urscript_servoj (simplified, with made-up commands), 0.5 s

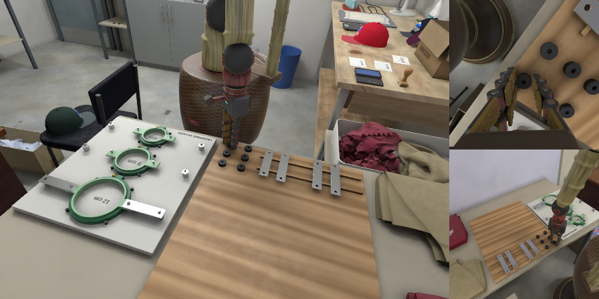R joints -45 0 45 121 0 15 -106, 268 236 31, 0 0 -100, 49 87 0, 23. Torso joints 214. Base. Camera 832 615 559, -62 -45 -64, -61 79 4
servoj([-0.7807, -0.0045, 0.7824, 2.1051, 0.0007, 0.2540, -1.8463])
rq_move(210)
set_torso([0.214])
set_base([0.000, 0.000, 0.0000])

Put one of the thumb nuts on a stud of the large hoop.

servoj([-0.7596, -0.0521, 0.7373, 2.1257, -0.0172, 0.3215, -1.8677])
rq_move(222)
set_base([0.000, 0.000, -0.0001])
